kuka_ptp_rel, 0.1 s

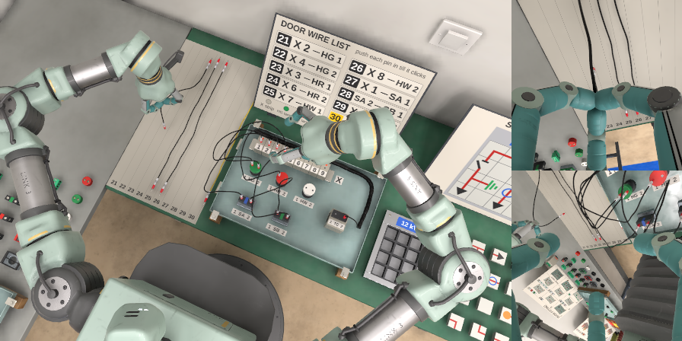R joints 98 34 -73 97 -96 96 8, 491 -41 344, -1 54 -84, -86 -43 -27, 78, tips 0 -47 147, 41 24 147, -41 23 146. L joints 97 52 -98 93 -119 106 -68, 523 323 171, 0 0 -100, 24 -97 0, 0, tips 0 5 133, 6 -5 134, -10 -6 130. Torso joints 387. Base. Camera 191 -98 1196, 24 11 -96, 41 -91 0

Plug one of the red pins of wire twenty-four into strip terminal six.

R: PTP_REL {A1 -0.03, A2 0.11, A3 -0.02, A4 0.00, A5 0.02, A6 0.02, A7 -0.13}
R: GRIP(77.3)
L: GRIP(0.0)
